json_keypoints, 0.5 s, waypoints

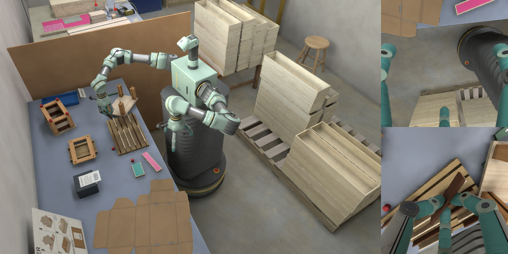R 556 -248 131, -1 1 -100, -98 -19 1, 11, tips 0 -8 147, 14 9 147, -13 9 147. L 382 354 319, 0 0 -100, 24 -97 0, 142, tips 0 82 147, 71 -41 147, -71 -41 147. Base. Camera 911 1228 1444, -40 -57 -72, -82 58 0
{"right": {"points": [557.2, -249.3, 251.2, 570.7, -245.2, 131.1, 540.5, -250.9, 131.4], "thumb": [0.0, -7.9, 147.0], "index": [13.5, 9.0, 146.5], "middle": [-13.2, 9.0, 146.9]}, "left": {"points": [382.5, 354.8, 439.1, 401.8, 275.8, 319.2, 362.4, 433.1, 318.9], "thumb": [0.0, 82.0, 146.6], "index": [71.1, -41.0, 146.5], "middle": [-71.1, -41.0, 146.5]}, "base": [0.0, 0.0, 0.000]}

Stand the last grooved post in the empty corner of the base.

{"right": {"points": [560.6, -247.8, 188.7, 568.7, -246.5, 68.6, 549.0, -243.3, 69.0], "thumb": [0.0, 1.6, 142.0], "index": [10.3, 2.7, 143.8], "middle": [-8.6, 2.5, 143.8]}, "left": {"points": [383.3, 353.9, 439.4, 402.2, 275.1, 319.3, 362.7, 432.4, 319.4]}, "base": [0.1, 0.0, 0.000]}
